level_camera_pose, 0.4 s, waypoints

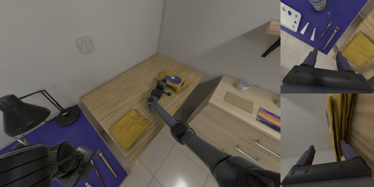R 242 588 648, 56 7 83, -4 100 -6, 84. L -207 483 20, 0 100 0, 36 0 93, 60. Base. Head -30 50. Camera 671, 0 77 64, 100 0 0
R561647412556507583496600494084 L448621255500600500536500593060 B500500500 E500500

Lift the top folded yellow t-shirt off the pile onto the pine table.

R561647412556507583496600494074
